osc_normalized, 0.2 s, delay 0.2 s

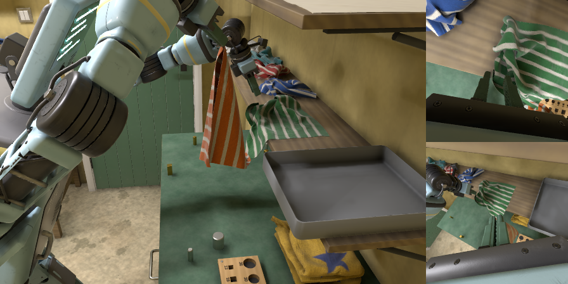R 532 0 1443, 62 42 -66, 57 -82 0, 2. L 690 292 1215, 41 4 -91, 7 -100 -1, 26. Base. Camera 427 -783 1600, 10 88 -47, 99 -11 0

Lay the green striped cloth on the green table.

[0.000, 0.000, 0.000, 0.000, 0.000, 0.000, 0.94, -0.002, 0.019, -0.001, 0.000, 0.000, 0.000, 0.52, 0.000, 0.000, 0.000]
